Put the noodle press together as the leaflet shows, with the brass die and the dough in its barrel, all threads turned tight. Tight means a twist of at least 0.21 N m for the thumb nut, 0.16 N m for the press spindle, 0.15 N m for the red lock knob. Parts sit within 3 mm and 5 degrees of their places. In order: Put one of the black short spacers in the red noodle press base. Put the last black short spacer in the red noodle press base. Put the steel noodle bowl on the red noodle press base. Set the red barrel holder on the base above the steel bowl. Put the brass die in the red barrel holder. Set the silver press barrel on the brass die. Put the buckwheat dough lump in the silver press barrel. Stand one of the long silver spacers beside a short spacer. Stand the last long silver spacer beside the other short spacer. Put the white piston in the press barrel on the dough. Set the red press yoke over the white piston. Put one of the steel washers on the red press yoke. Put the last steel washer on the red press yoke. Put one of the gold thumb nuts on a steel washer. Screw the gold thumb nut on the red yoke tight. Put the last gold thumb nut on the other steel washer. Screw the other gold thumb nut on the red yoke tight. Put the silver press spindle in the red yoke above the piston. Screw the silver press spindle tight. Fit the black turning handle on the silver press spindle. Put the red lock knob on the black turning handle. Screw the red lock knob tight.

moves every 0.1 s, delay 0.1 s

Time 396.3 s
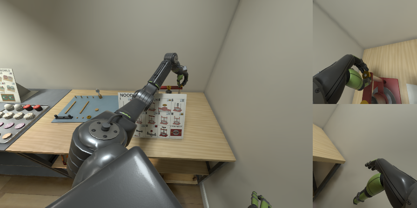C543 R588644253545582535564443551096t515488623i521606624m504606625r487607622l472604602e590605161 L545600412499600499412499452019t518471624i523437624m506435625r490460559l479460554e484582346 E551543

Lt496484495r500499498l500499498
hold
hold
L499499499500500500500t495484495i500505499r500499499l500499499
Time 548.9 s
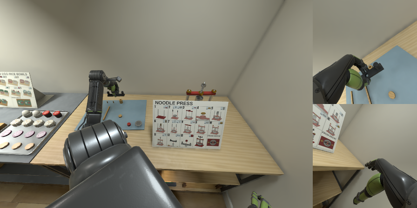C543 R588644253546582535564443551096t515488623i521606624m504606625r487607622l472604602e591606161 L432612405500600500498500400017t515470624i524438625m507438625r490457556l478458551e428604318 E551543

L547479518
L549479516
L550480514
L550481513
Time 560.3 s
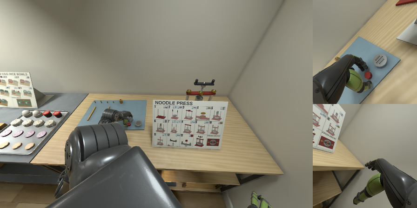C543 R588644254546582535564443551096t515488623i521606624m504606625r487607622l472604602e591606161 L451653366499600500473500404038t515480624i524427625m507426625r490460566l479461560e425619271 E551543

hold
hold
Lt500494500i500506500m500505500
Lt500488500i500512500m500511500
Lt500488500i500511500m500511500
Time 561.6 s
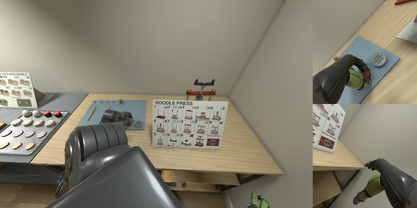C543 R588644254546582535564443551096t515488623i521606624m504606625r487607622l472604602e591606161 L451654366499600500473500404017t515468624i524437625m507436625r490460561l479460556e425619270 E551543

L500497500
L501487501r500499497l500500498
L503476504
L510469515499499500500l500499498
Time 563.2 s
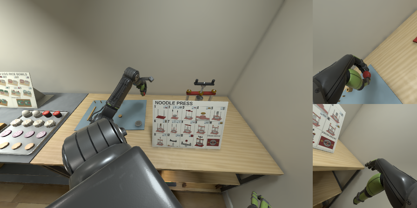C543 R588644253546582535564443551096t515488623i521606624m504606625r487607622l472604602e591606161 L481609405499600499480499402017t515469624i524437625m507436625r490457556l478458551e438598331 E551543

L538469519500496500500
L540470516500496499500
L542470514501496499500
L543470512501496500500
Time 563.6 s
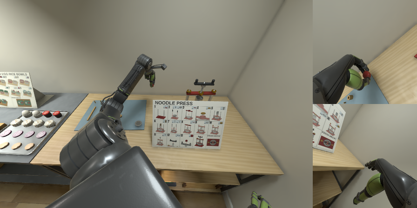C543 R588644253546582535564443551096t515488623i521606624m504606625r487607622l472604602e591606161 L497597414499600499487499401017t515469624i524437625m507436625r490457556l478458551e453587343 E551543

L544470510501496500500
L544470510501495499500
L544471509501495499500
L544472506501496500500
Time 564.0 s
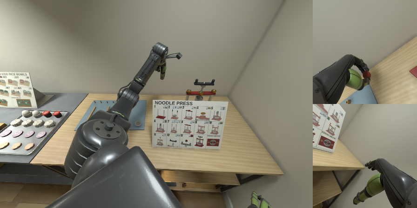C543 R588644253546582535564443551096t515488623i521606624m504606625r487607622l472604602e590606160 L516585419500600499494499400017t515469624i524437625m507436625r490457556l478458551e474577349 E551543

L545474503501496500500t500489497m499507497
L547477498502496500500
L548481493501497500500
L547486486501497500500
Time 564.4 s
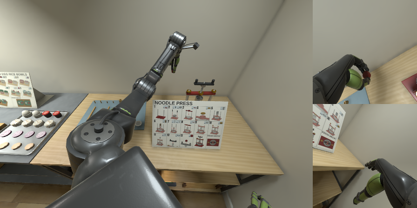C543 R588644253546582535564443551096t515488623i521606624m504606625r487607622l472604602e590606160 L536575420499600499500499400017t515469624i524438625m506436625r490457556l478458551e493566348 E551543

L546490480
L545495475501498500500
L543498471
L541501469500499499500
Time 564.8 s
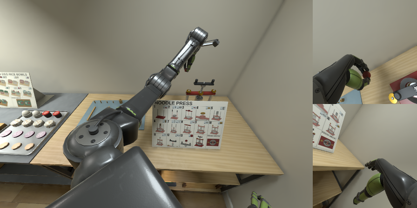C543 R588644253545582535564443551096t515488623i521606624m504606625r487607622l472604602e590606161 L558572409499600500504500400017t515469624i524438625m506436625r490457556l478458551e507561343 E551543

L539503468
L537504469
L533506473
L522510482
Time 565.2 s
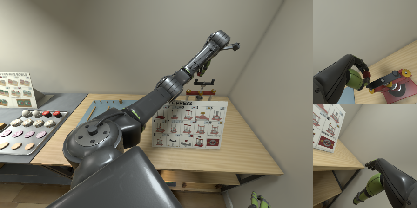C543 R588644253545582535564443551096t515488623i521606624m504606625r487607622l472604602e590606161 L573574398500600500505500400017t515469624i524438625m506436625r490457556l478458551e517561336 E551543

L510513491
L502509497
L499503499
hold
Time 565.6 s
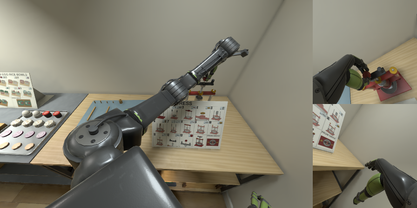C543 R588644253545582535564443551096t515488623i521606624m504606625r487607622l472604602e590606161 L577578395500600500505500400017t515469624i524438625m506436625r490457556l478458551e519563335 E551543

hold
hold
hold
L497499499
hold
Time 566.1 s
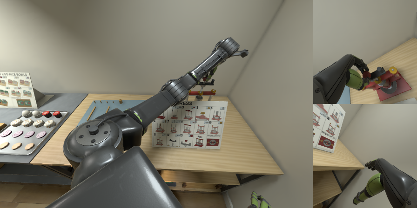C543 R588644253545582535564443551096t515488623i521606624m504606625r487607622l472604602e590606161 L577578395500600500505500400017t515469624i524438625m506436625r490457556l478458551e518564335 E551543

L497499499
L498498499
hold
hold
L500500499
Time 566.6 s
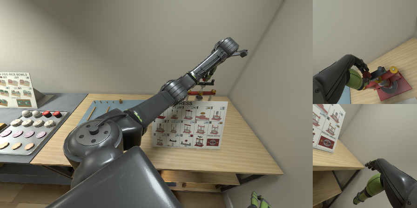C543 R588644253545582535564443551096t515488623i521606624m504606625r487607622l472604602e590606161 L577578395500600500505500400017t515469624i524438625m506436625r490457556l478458551e518564335 E551543

L500501498
L500503498
L500503499
L499503499
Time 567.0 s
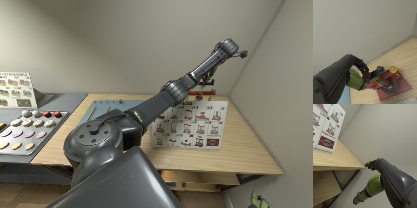C543 R588644253545582535564443551096t515488623i521606624m504606625r487607622l472604602e590606161 L577580394500600500505500400017t515469624i524438625m506436625r490457556l478458551e518565335 E551543

L498504499
L498504499
L499505499t499489497
L499499500
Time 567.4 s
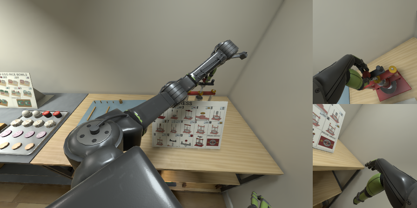C543 R588644253545582535564443551096t515488623i521606624m504606625r487607622l472604602e590606161 L577580395500600500504500400016t514469624i524438625m506437624r490457556l478458551e518566335 E551543

hold
hold
L498499499
hold
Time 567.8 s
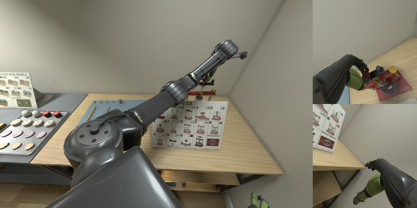C543 R588644253545582535564443551096t515488623i521606624m504606625r487607622l472604602e590606161 L577580394500600500505500400017t513469624i524438625m506436624r490457556l478458551e518565335 E551543

hold
L499500499
L498502500
L498503500t502488497m501506498
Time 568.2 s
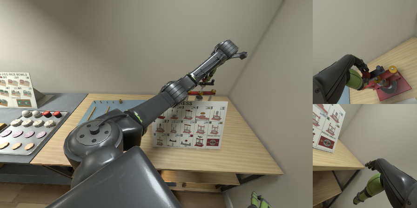C543 R588644253545582535564443551096t515488623i521606624m504606625r487607622l472604602e590606161 L577581395500600500505500400017t513469624i524438625m506436624r490457556l478458551e518566335 E551543

L498504500
L498503499
hold
hold
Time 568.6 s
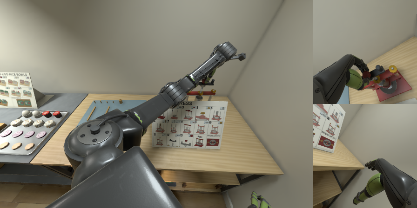C543 R588644253545582535564443551096t515488623i521606624m504606625r487607622l472604602e590606161 L577582395500600500504500400017t514469624i524438625m507436625r490457556l478458551e517567335 E551543

L499501500499520500500
L499501500499540500500t502486496i498507498m499507497
L498501500500548500500
L498501500500549500500
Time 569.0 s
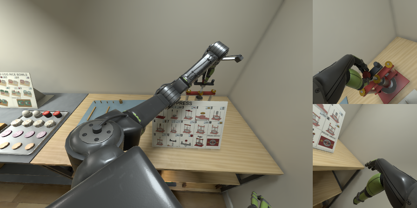C543 R588644253545582535564443551096t515488623i521606624m504606625r487607622l472604602e590606161 L577582395499600500451499413016t515469624i523438625m506437624r490457556l478458551e510572339 E551543

L499500500500550500500t501485495
L499500500500550499500t500489497i499505499m500505499
L499500501500548499500t500496499i500502500m500501500
L499500501500543499500t500501500i500499500m500499500
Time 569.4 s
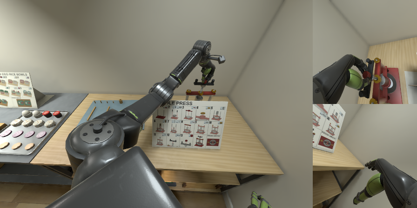C543 R588644253545582535564443551096t515488623i521606624m504606625r487607622l472604602e590606161 L577582395499600500408499460017t516470624i523438625m506437624r490457556l478458551e506569343 E551543

L499499500500511499500t499503500i500497500m500496500
L500499500500475500500i500497500m500496500
L499499500500455500500m500498500
L499498498500448500500i500499500m500501500
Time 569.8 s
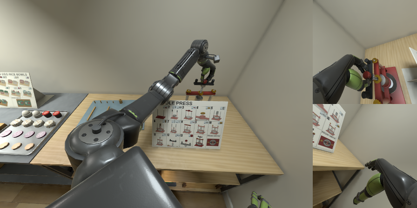C543 R588644253545582535564443551096t515488623i521606624m504606625r487607622l472604602e590606160 L577582395499600499418499443024t515473624i524435625m506434624r490457556l478458551e505571342 E551543

L500499497500446500500
L501498498501445500500t500498500i500501500m501499501r500502503l500501503
L501498499501446501500t500495500i500503500m501503501r500503511l501503508
L501498499500448501500i500503500
